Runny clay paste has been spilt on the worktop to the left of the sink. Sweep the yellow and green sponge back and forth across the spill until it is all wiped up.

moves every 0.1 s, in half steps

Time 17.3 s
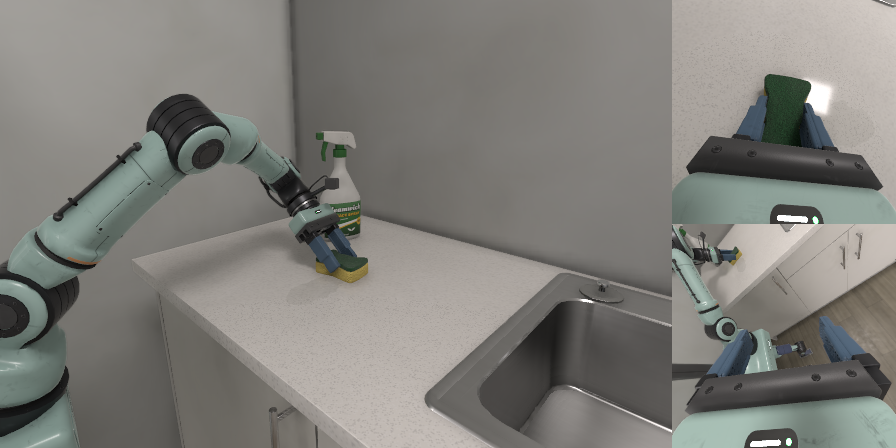C518 R401524266553562557545536418094e316493285 L501581433556570456439500421047e445511393

L432502427
L417502406
L413502397
L412502392499500503500
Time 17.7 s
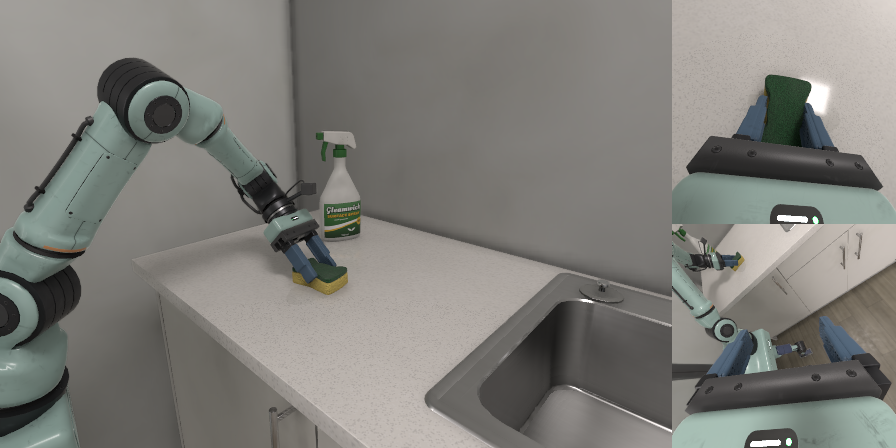C518 R401524266553562557545536418094e316493285 L489581420557570457439501421047e431498388

L416502394
L424502404
L435502416
L447502432
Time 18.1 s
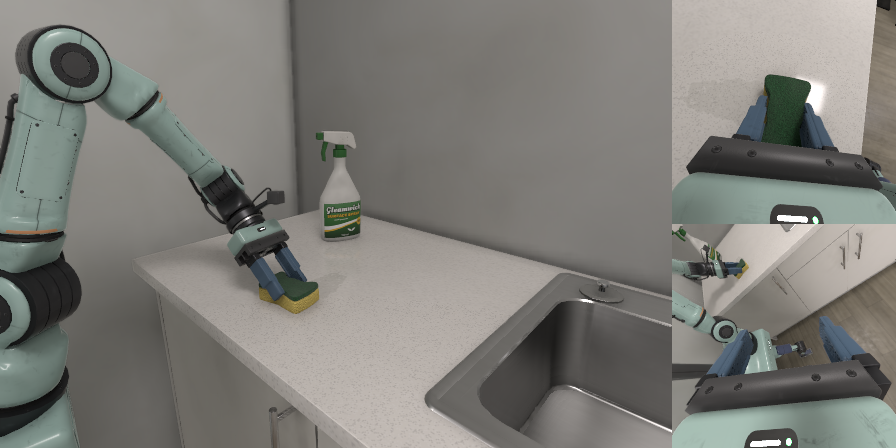C518 R401524266553562557545536418094e316493285 L476581404556571457439500421047e407488389

L461500442500502500500
L480486442500510500500
L501470435498520501500
L528462425498532501500
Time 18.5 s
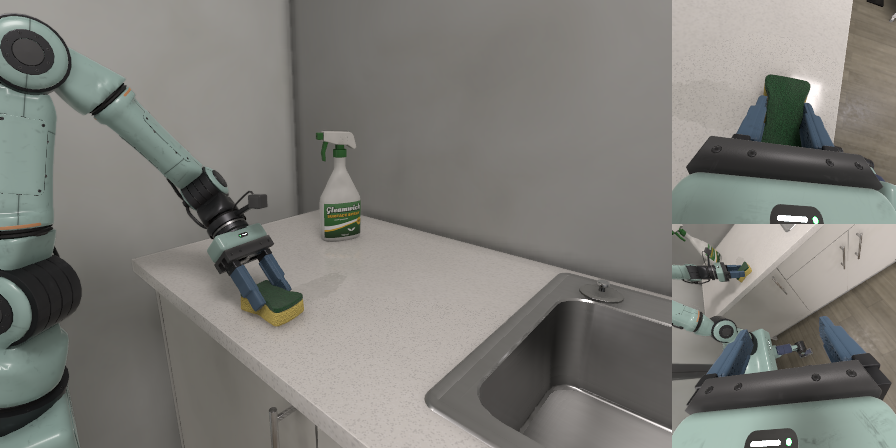C518 R401524266553562557545536418094e316493285 L472580395555571456437501422047e396486388

L548464419500540500500
L562474418500546500497
L563482420500546500496
L551490435500538500500
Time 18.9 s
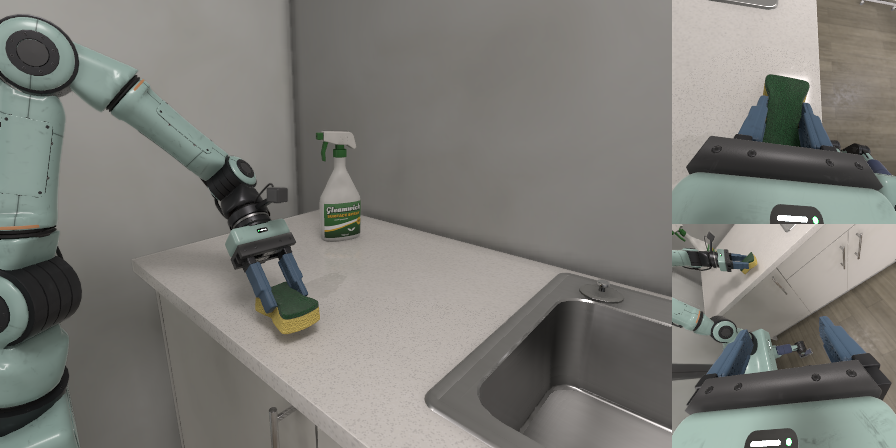C518 R401524266554562557545536418094e316493285 L480574381542571443419500441044e402487388

L535496451500526500500
L519498471500514500500
hold
hold
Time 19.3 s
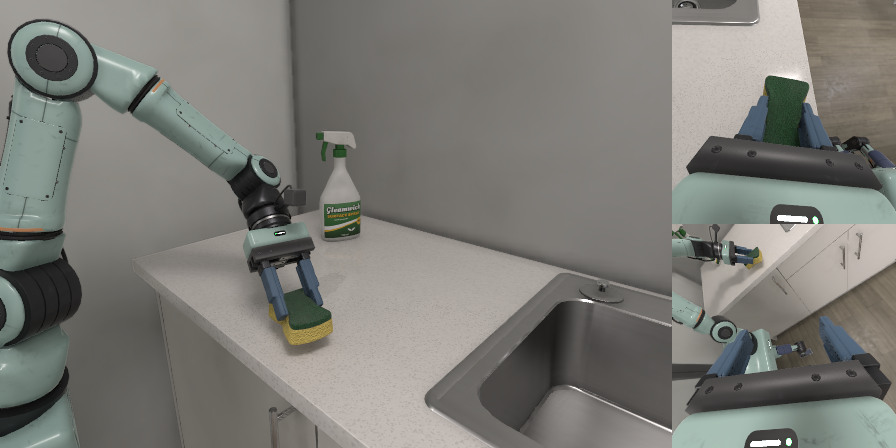C518 R401524266554562557545536418094e316493285 L485574374535571439413500451044e408488388

hold
hold
L504500495500506500500
L508500490500512500500
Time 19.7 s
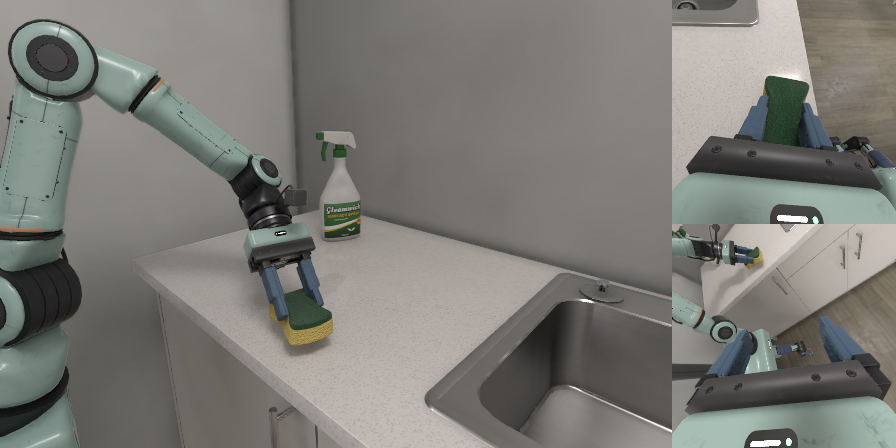C518 R401524266554562557545536418094e316493285 L485574374534571438413500451044e408488388

L513500480500522500500
L519502471500532500500
L524502463500540500500
L528502458500544500500
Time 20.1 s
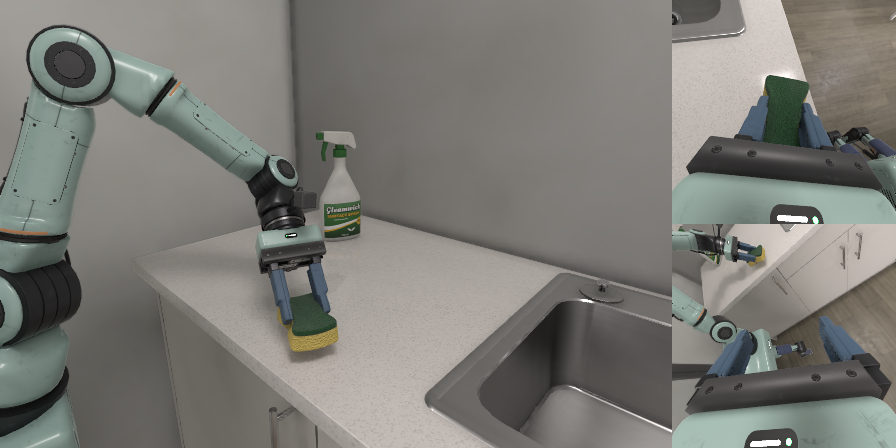C518 R401524266554562557545536418094e316493285 L488574370524571434406500466044e416490386

L529502456498546501500
L530502457498546501500
L530504457499548498500
L528506458499548498500
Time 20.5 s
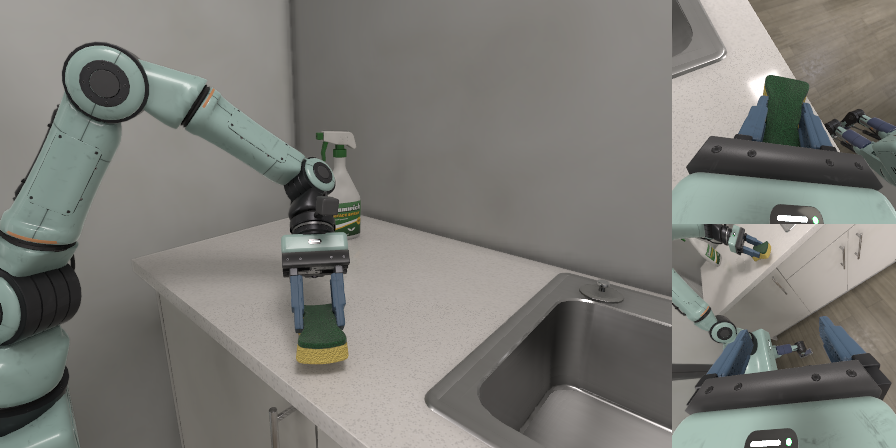C518 R401524266554562557545536418094e316493285 L493574363506571430400500492044e428495382

L528510458499548498500
L526514460500546500500
L523518466500542500500
L519520471500536500500
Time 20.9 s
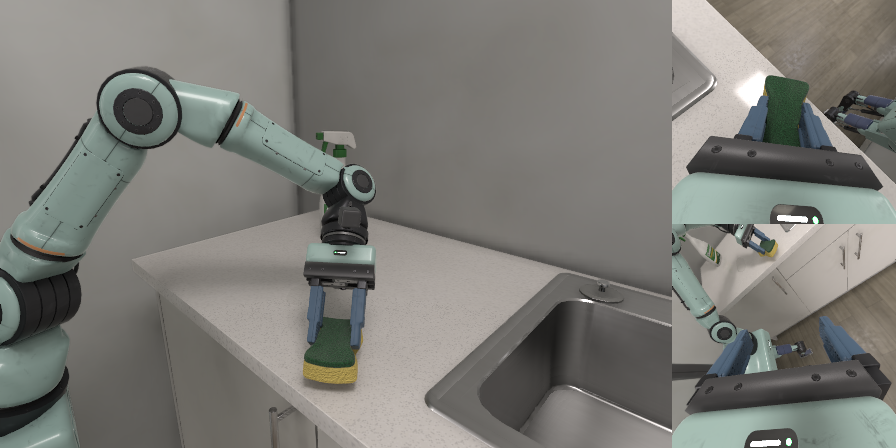C518 R401524266554562557545536418094e316493285 L497576356487571431402500518044e439503378

L517524478500524500500
L513526483500514500540
L508520490500504500540
L504512495500502500540
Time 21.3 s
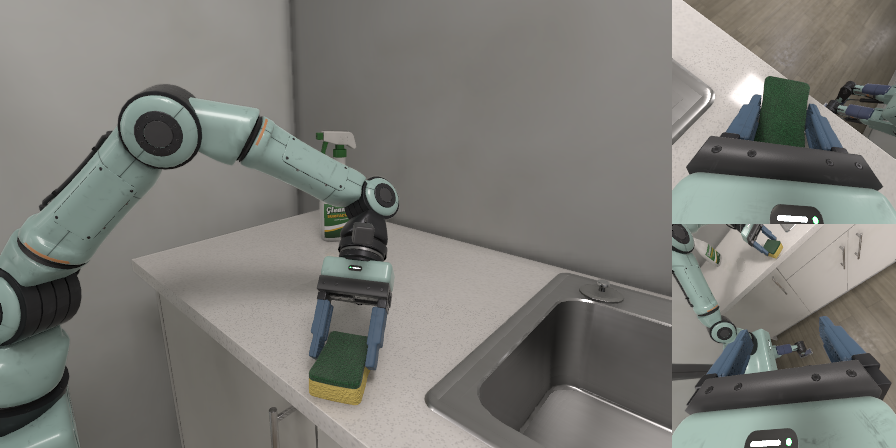C518 R401524266554562557545536418094e316493285 L499580353479571432404500529077e445508375

L502504499500500500517
hold
hold
hold
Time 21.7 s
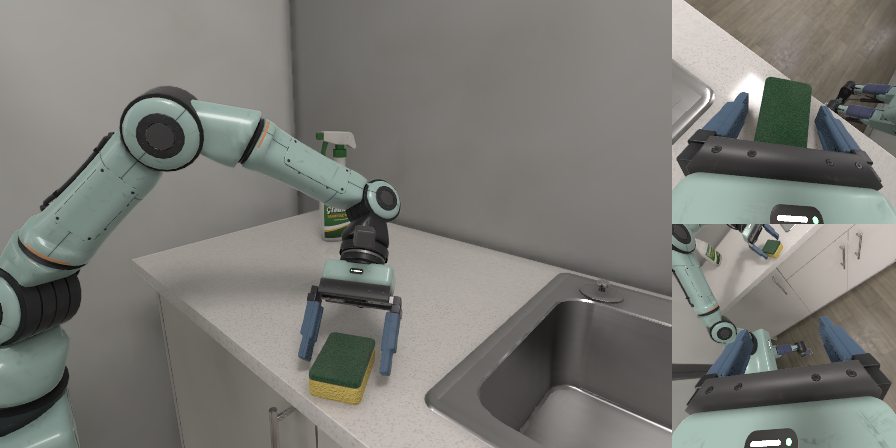C518 R401524266554562557545536418094e316493285 L500580353479571432404500529094e445508375

hold
L502494506
L504484514
L509466530
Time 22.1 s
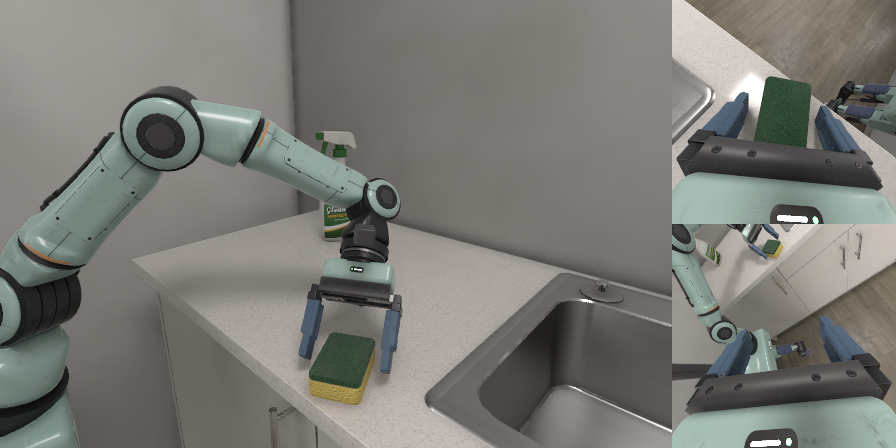C518 R401524266554562557545536418094e316493285 L500580354479571432404500529094e445508376

L512448542
L515430550
L514418552
L514414548
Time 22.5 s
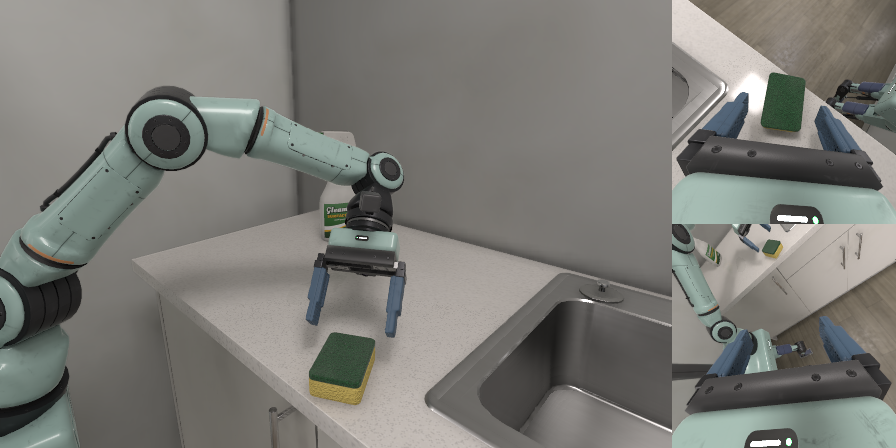C518 R401524266554562557545536418094e316493285 L502570361480571433404500529094e445508378

L512420542
L508436531
L505456518
L502476511
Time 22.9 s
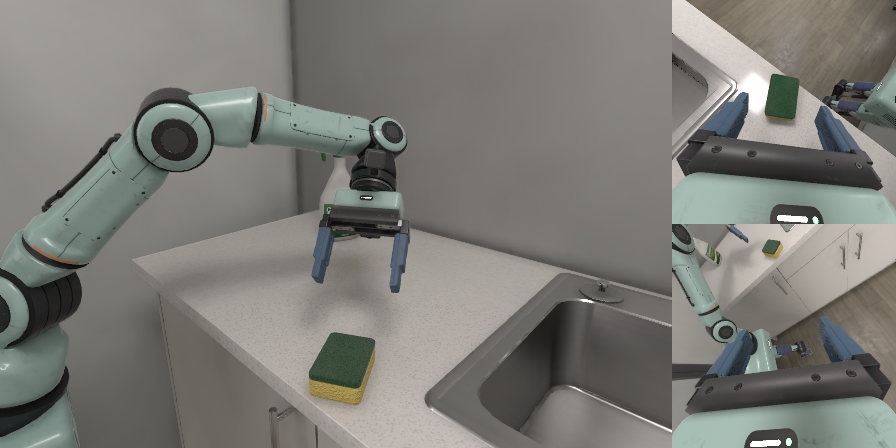C518 R401524266554562557545536418094e316493285 L504558367480571433404500529094e446509380

hold
hold
hold
hold
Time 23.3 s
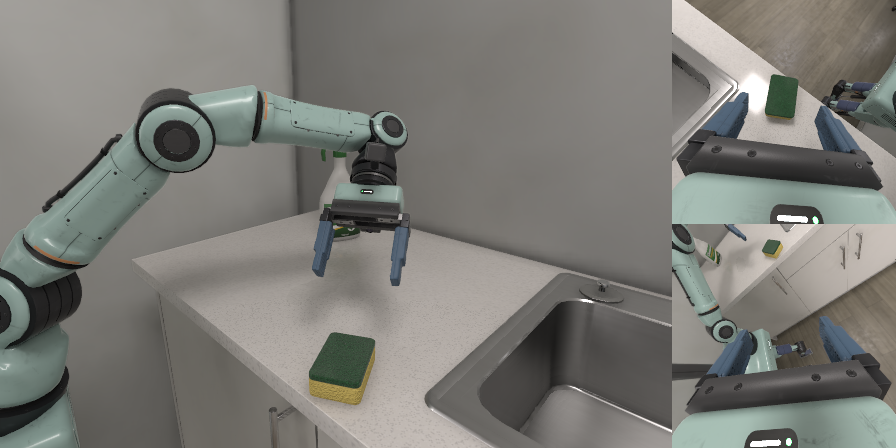C518 R401524266554562557545536418094e316493285 L504557367479571432404500529094e446509380

hold
hold
hold
hold
